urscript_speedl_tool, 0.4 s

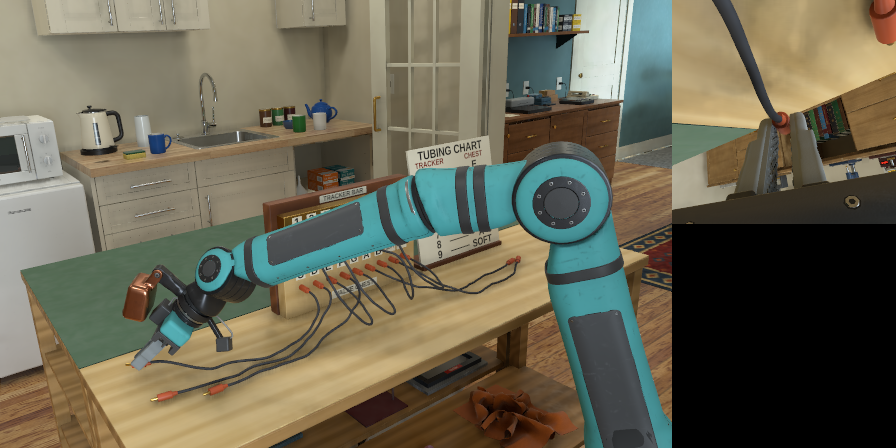R -368 526 920, -74 67 -4, 5 0 -100, 12. Base. Camera 568, -1 30 95, 100 4 0

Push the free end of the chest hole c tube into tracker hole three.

speedl(in_tool([-0.030, -0.021, -0.254, 0.33, 0.00, 0.28]), a=5)
rq_move(255)
set_base([0.000, 0.000, 0.000])
